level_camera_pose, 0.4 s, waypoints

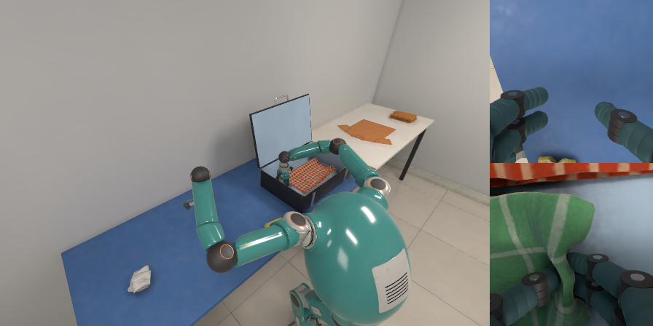R 227 987 1174, 1 100 1, 65 0 -76, 0, tips 0 -15 143, 12 2 145, -12 2 147. L -172 760 698, 0 100 1, -46 -1 89, 40, tips 0 29 145, 12 -28 146, -12 -28 146. Base. Camera 1011, -1 56 83, 100 1 0
R557747543501600501565500424000t500500500i500500500m500500500 L457690425500600501454499589040t500500500i500500500m500500500 B500500500

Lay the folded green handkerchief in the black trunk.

R557747543501600501565500424038t500480502i500531501m500526500
